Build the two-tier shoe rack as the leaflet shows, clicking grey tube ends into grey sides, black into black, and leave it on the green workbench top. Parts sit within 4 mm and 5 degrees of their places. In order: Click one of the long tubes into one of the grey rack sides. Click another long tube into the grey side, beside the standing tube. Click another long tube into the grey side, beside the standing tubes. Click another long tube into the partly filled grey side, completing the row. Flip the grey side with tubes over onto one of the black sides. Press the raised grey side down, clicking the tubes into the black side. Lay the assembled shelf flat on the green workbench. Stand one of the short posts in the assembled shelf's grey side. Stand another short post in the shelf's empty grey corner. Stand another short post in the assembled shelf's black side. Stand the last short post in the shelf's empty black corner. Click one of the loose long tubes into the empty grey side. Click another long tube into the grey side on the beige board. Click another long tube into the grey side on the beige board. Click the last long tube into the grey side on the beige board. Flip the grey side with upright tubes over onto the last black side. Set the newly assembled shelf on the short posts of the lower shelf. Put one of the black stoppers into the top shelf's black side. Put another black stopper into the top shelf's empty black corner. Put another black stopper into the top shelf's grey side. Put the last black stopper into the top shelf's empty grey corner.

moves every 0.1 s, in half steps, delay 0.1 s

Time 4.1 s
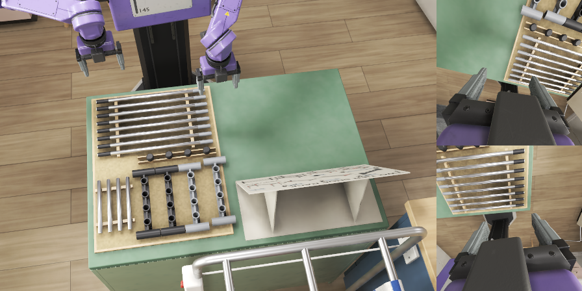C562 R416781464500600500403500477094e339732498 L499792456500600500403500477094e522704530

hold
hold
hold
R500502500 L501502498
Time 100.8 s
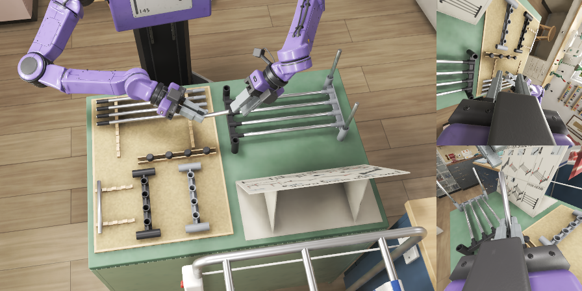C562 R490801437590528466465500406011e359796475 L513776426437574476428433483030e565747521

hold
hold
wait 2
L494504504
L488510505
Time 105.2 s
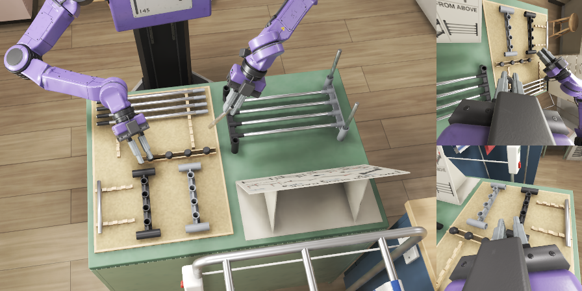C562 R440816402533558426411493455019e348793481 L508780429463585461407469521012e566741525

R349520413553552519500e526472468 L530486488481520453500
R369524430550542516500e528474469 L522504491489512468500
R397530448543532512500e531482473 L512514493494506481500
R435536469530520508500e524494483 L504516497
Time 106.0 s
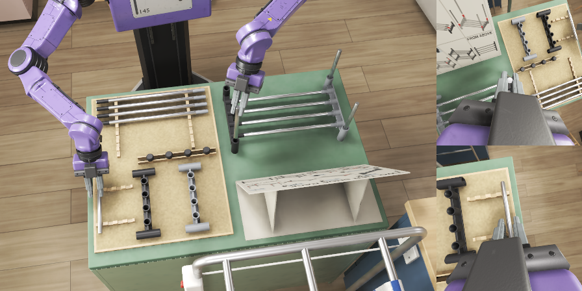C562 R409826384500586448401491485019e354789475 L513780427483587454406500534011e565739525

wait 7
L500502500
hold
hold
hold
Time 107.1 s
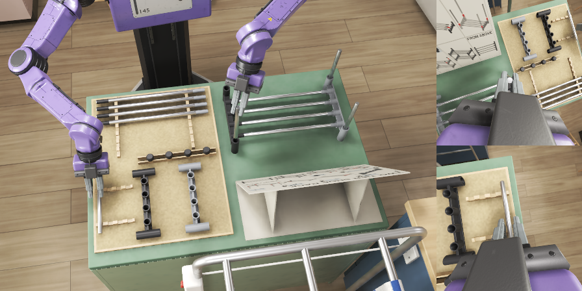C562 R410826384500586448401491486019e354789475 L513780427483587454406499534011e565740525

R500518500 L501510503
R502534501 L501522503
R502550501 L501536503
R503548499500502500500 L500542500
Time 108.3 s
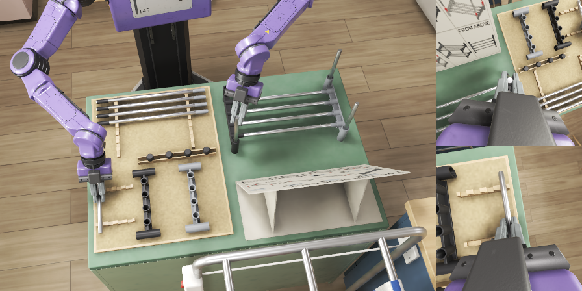C562 R410835384500586448401491486011e355791476 L513794428483587454406500534011e566743524

hold
L500500500500500500518
hold
hold
hold
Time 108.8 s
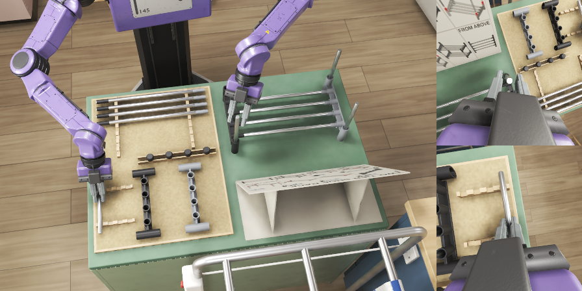C562 R410835384500586448401491486011e355791476 L513794428483587454406500534029e566743524

R500494500 L499492502
R500486500e502502501 L500478500
R502468501e500498500 L498452504e498490504
R505450503498498499500 L497424507498502499500
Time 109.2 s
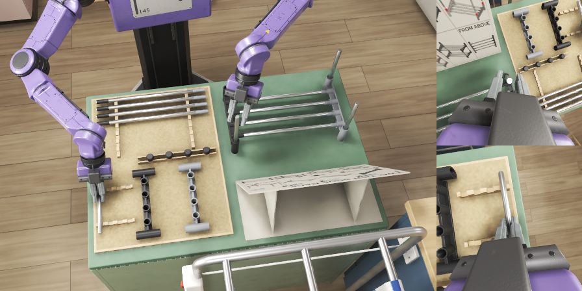C562 R410834384500586448401491486011e355791476 L513792428483587454406500534029e566742525

R520438505492490498500 L490398522496502500500
R541434511485478495500 L481380540493502501500
R569442518476462490500e478498514 L470372566490504506500e512464548
R592446527467448486500e474508521 L467372586488508512500e523476562
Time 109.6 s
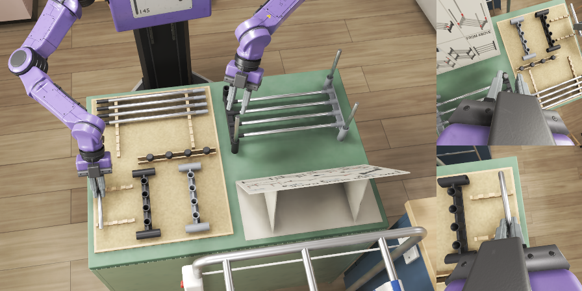C562 R414824385505583444403492479011e353789476 L511775432483586451406501535029e566736530

R609454533463438484500e475516524 L471382606490514520500e537498576
R616456541461434483500e478514523 L478396618492520530500e545516586
R618458546463432484500e482514518 L483424616496522536500e547534583
R616460554466430483500e489512514 L485458599499520535500e543544572
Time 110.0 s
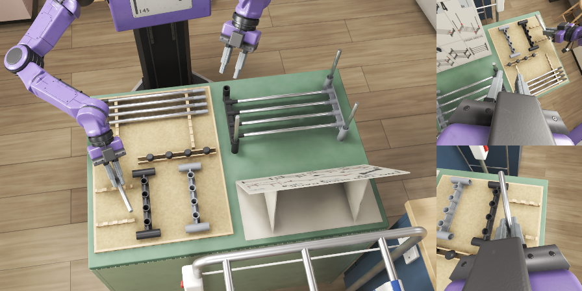C562 R432816391534568435415492448011e349791480 L506755450468579448410492542029e573738544

R615462560469428485500e494508508 L486492571502516528500
R612464568472428484500e501506503 L484514537503510517500
R610464576477426482500e508506497 L488520512502506510500
R607464586483424481500e517510493 L491516500
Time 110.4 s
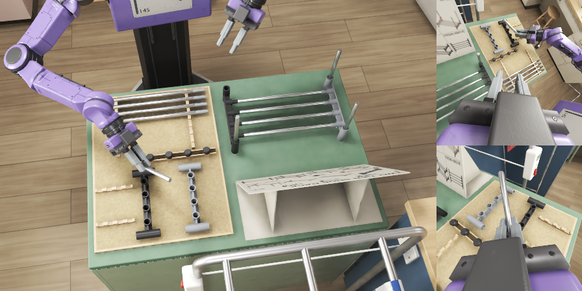C562 R452809402565553445443486419011e349793481 L503752461452573451416479550029e577743550

R604462593490424480500e526514488
R600460600495424478500e534510481 L499502502
R595456606502426472500
R588452612507428468500
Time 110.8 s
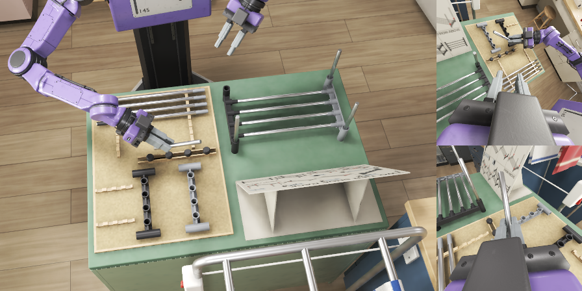C562 R469803418588541477481485403011e354795478 L503754461451572451417477550029e578744550

R581450617514432462500e554532484
R574446618516436457500e558534486
R566446616521440452500e558536490
R558448610522446451500e565548498
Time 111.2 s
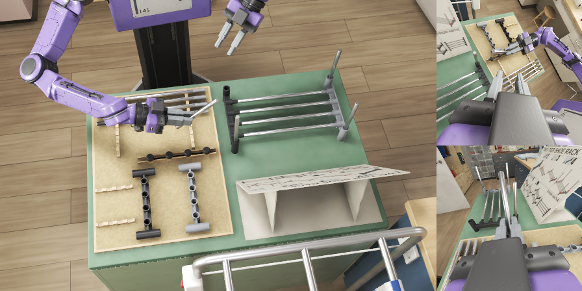C562 R483794438596521516518492402011e363800476 L503754461451572451417477550029e577744550

R546456593521456457500e560546505
R531464569517468466500e545532504
R517478542510482478500e524514501
R507490521505490489500e510504498
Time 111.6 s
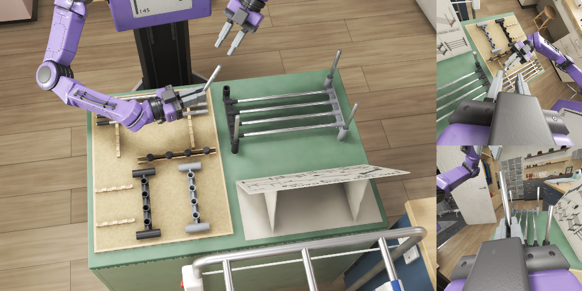C562 R490787453591494541541496409011e372806476 L503754461451572451417477550029e577744550

R503496508e503500499
hold
hold
hold
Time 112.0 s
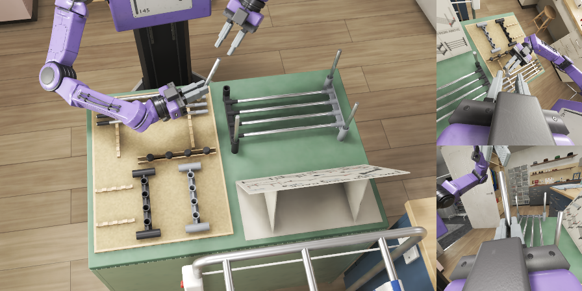C562 R491786455590491543543496410011e372806476 L503754461451572451417477550029e577744550

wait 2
L496506498
L494514495
L488530492501500498500
L483542489
L479550488
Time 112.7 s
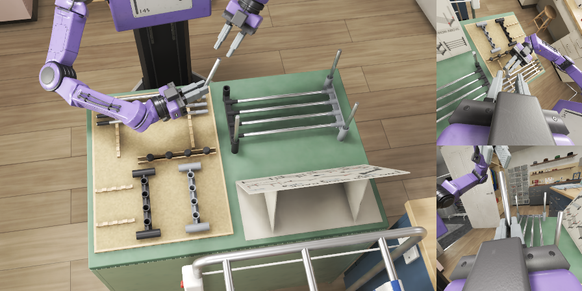C562 R491786455590491543543496410011e372806476 L502757460451573452417478550029e577744549

L477548487
L483538489
L487528494
L493516497
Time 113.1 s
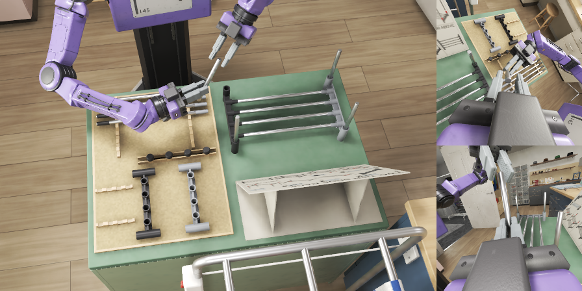C562 R491786455590491543543496410011e372806476 L498765458452573452416478550029e577745547

L496506498500500500471
hold
L500496500
hold
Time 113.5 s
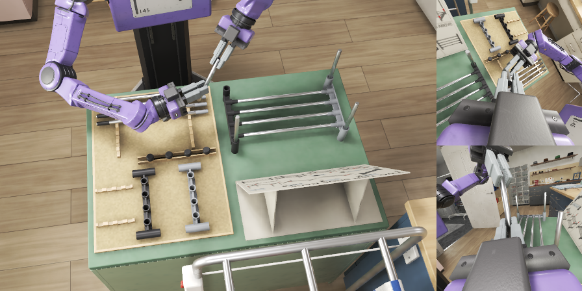C562 R491786455590491543543496410011e372806476 L497766458452573452416478550011e577745547

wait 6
L500496500
hold
hold
hold
R500502500500500500518
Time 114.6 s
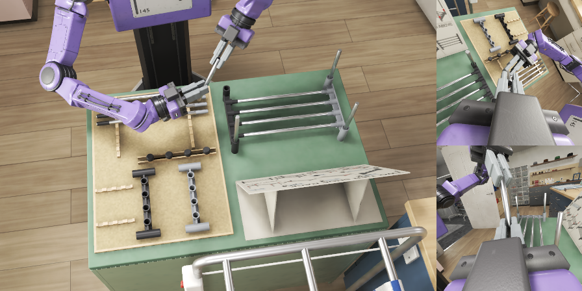C562 R491786455590491543543496410011e372806476 L497766458452573452416478550011e577744546

hold
hold
hold
R491500496
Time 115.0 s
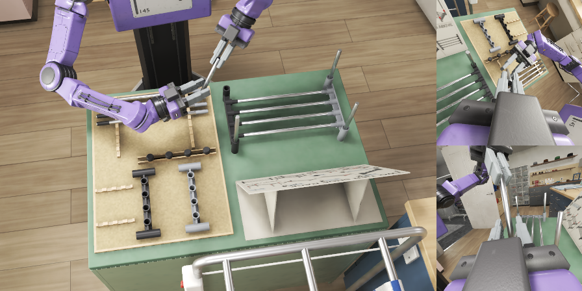C562 R491786455590490543543496410029e372806476 L497765458452573452416478550011e577744546

R476502490
R459502480504500500500
R442500472514498498500e463488507 L499500502
R442492469532498498500e463488507 L503500504502502496500
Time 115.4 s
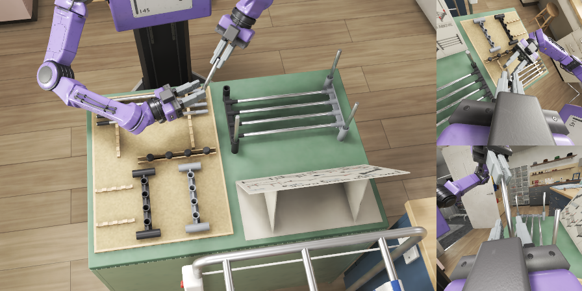C562 R485786452590489543543499410029e369806477 L498765458452573452416478550011e577744547

R455482474551496496500 L507500508500508491500
R473472482567494495500 L517502515500518482500
R486468487575492492500 L530502526498528472500
R493464488580492492500 L540506537499538462500
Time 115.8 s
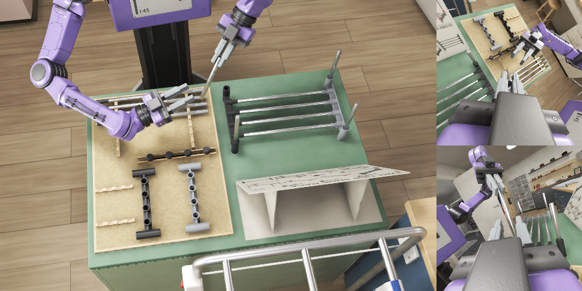C562 R479783448588473539546529416029e365806478 L500766460454577456419485557011e577744547

R494466486582492491500 L541512549499544455500
R494464484584492492500 L534522559505550453500
R493468483583492494500 L524534565512550457500e499500497
R494468484580490495500 L512546566517546466500
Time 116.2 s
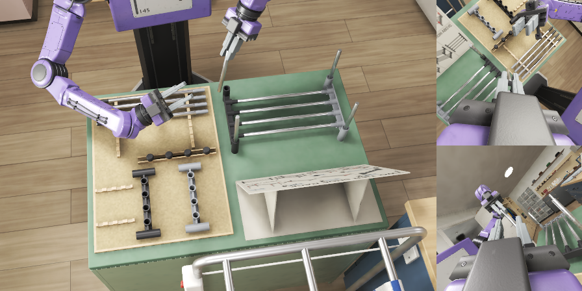C562 R478776445585453525551563442029e364809481 L506769469465588468437503577011e577743549

R494474486579486498500 L502558559520536477500
R494476486578480500500 L496556545518526486500
R495480488579474503500e485498508 L496548527
R494480490579472503500 L496532513507506499500
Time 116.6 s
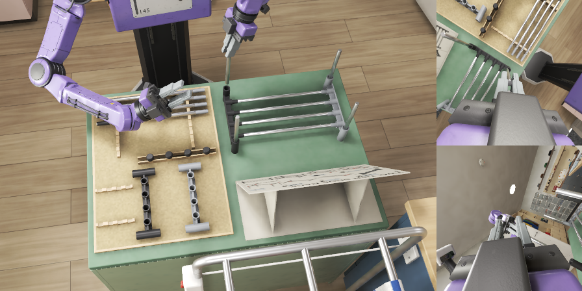C562 R477772443584446509555582483029e361809483 L506778478471594483452501588011e577745547

R495482491576470504500
R495482493576470504500 L499506502
R495484493575468505500
R495488496573464509490
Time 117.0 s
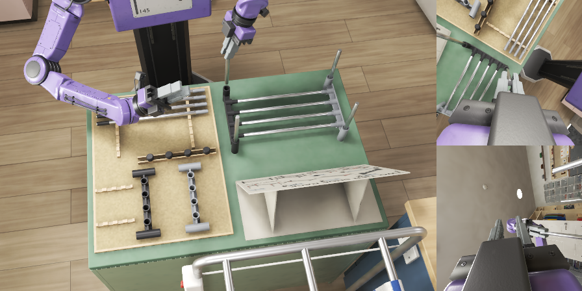C562 R476769441584446500551580531029e357806483 L506780478470594484452499588011e577745547

R495494497569460514500
R496500503565456516500
R496504505563454517500
R496508509561452521500
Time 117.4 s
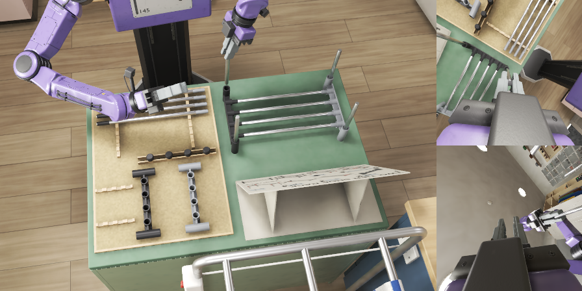C562 R476769442589454501531563571019e352797480 L506780478470594484452499588011e577745547

R495516511558450526500
R494528517551450536500
R496540522543450545500
R495552529534454554500
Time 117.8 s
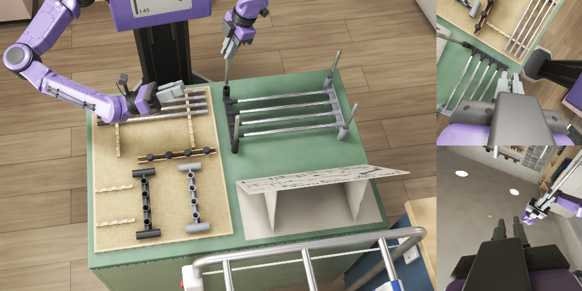C562 R475773444594470516497539592019e350784477 L506780478470594484452499588011e577745547

R496564531528458560500
R495574533520468568500
R494584535512476575500e510424489
R492590534504486580500e513420491
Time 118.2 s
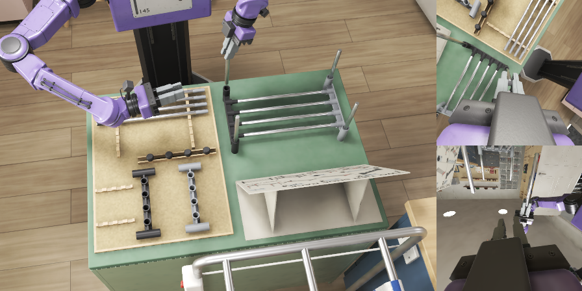C562 R474785450594503534466519592019e351770474 L506780478470594484452499588011e577745547

R490594535498494581500e516412494
R490596531494504581500e521404497
R490594531492516581500e528392502
R490596529489526577500e545384504
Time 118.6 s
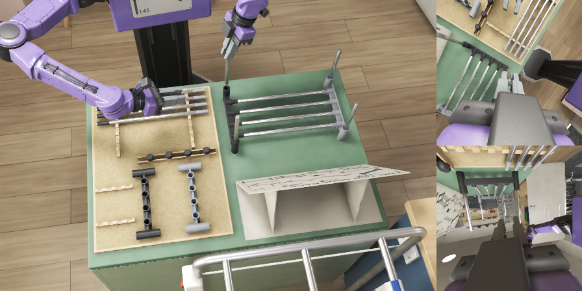C562 R472802455582546534461502592019e354755473 L506780478470594484452499588011e577745547

R489594528487532576500e569366509
R487592523486532569500
R487588518486530560500
R488578512490522544500
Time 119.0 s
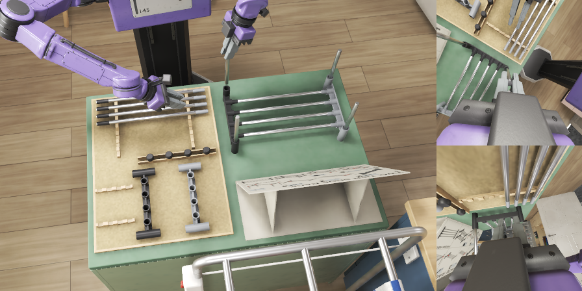C562 R470818459560578515479497598019e368734475 L506780478470594484452499588011e577745547

R492562507493514528500
R494540504497506514500
R497520501
hold
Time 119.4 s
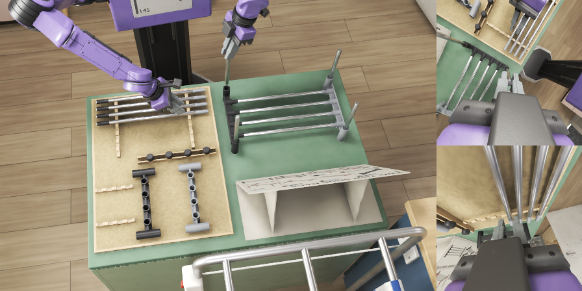C562 R469827460551586510486497599019e378728476 L506780478470594484452499588011e577745547

R500502500
hold
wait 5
L500502500
hold
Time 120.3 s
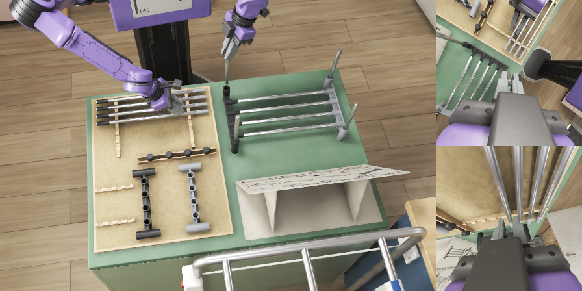C562 R469827460551586510485497599019e378728476 L506780478470594484452499588011e578745547

hold
hold
L500510500499500497500
L500524500
L498538499
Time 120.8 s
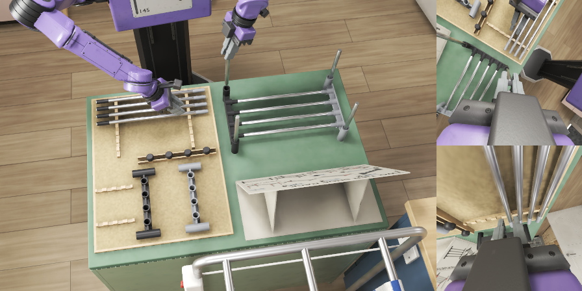C562 R469827460551586510485497599019e378728475 L506781478471594484452500588011e578746547

L498544499
L500546500
L500544500
L500540500
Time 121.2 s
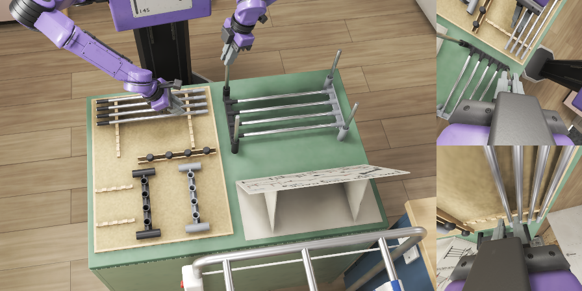C562 R469827460551586510485497599019e378728476 L506789478471594484452500588011e578748547

L500532500
L500522500
hold
hold
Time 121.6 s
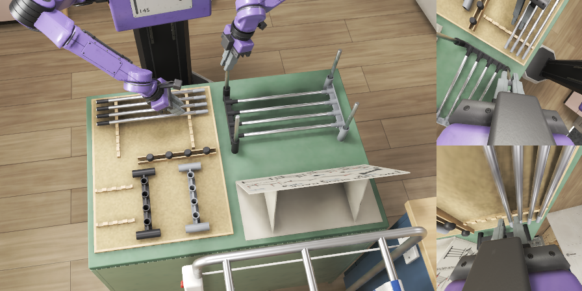C562 R469827460551586510485497599019e378728475 L506794478471594484452500588011e579749548

R500500500
hold
L501500498500500500500
hold
hold
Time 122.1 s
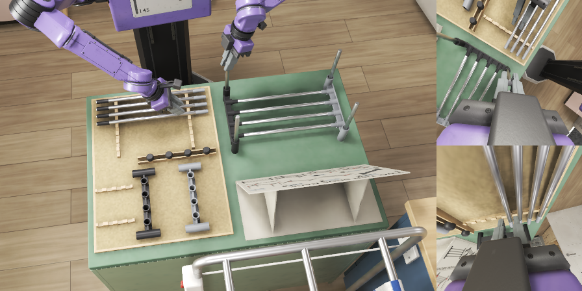C562 R469827460551586510485497599019e378728476 L506794478471594484452500588011e579749548

hold
L500500500500500500500
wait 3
L500500500500500500519
hold
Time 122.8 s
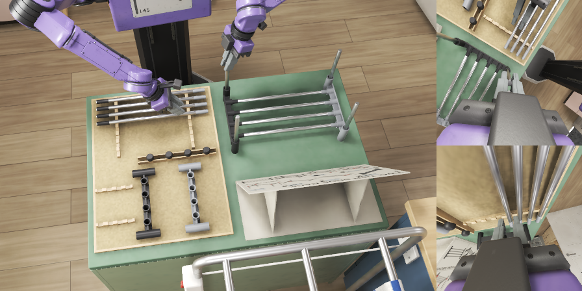C562 R469827460551586510485497599019e378728476 L506794478471594484452500588017e579749548

hold
hold
hold
R500504500 L500492500
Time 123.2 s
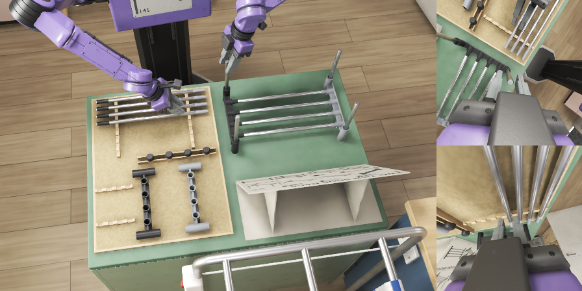C562 R469827460551586510485497599019e378728476 L506794478471594484452500588030e579749548

R500514500 L499478502
R498528499 L500450500497500501500
R497542501499502502500 L503420499492502503540
R496546500 L506396487483508507540
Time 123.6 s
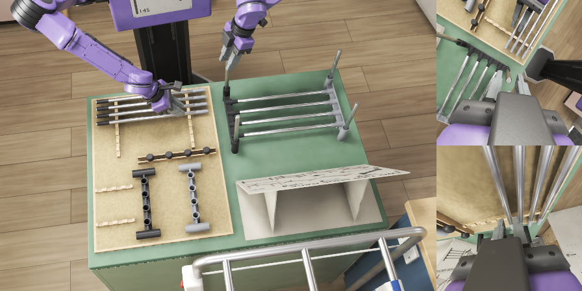C562 R469831460551586510486497599019e380729474 L506787478470594483452501588048e578747548

R497538501 L512386475472516513526
R498524499498500499500 L517400464467522513500
R500512500498500499481 L516424463471524510500
L511456472480518504500
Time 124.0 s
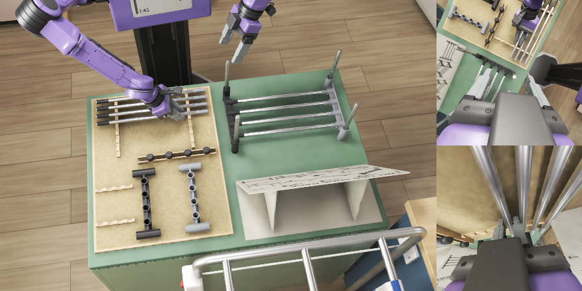C562 R469836460550586509486498599019e382731473 L508769473462588471462514591074e579746552

L505480485490510502500
hold
hold
R500494500 L500500500
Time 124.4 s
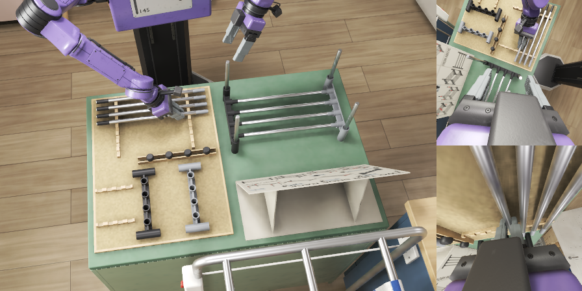C562 R469836460551586508486498599011e382731473 L509767471460586469466517592074e579746552

R500484500
R499466497499498502500
R498446495498496504500
R495434478491490509500e492464525
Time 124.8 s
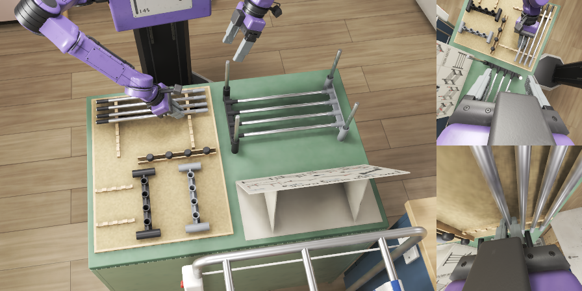C562 R468831460550586508485499599011e381728475 L509767471460586469466517592074e579746552

R491432455482482518500e507460528 L500500500
R487436427468472529500e527460527
R484444405459464538500
R484448392454458544500
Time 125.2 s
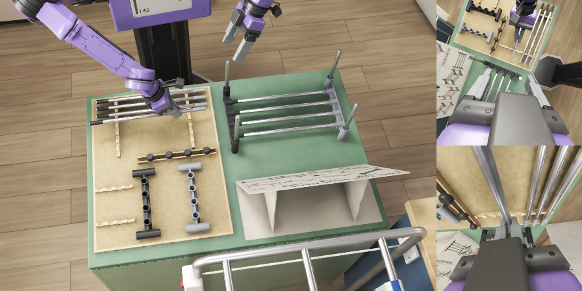C562 R466820449537593501471511595011e384722479 L509767471460586469466517592074e579746552

R485450388453456546500
R492450387451454545500
R498450390451454545500e572492513
R504454391451452545500e570500507
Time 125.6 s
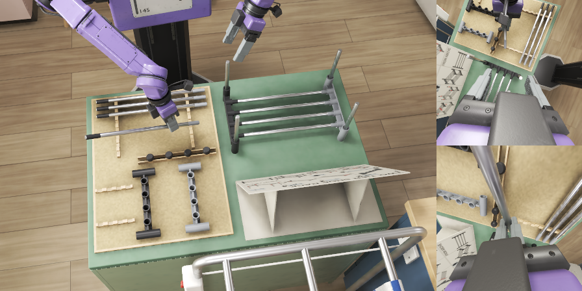C562 R465812430514597481442523578011e396718482 L509767471460586469466517592074e579746551

R510456393451450545500e567508504
R515462392452448543500
R522464391451448541500
R530470388452448539500
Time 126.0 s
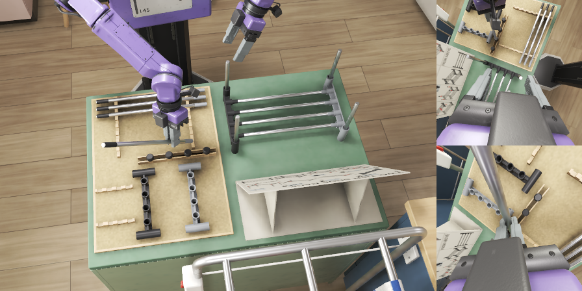C562 R467804412499590456417523550011e407720482 L509767471460586469466517592074e579746552

R535474386451446536500e554534490
R542482381450444534500e546546482
R548488374449442531500e541556475
R551496371449442527500e540566473
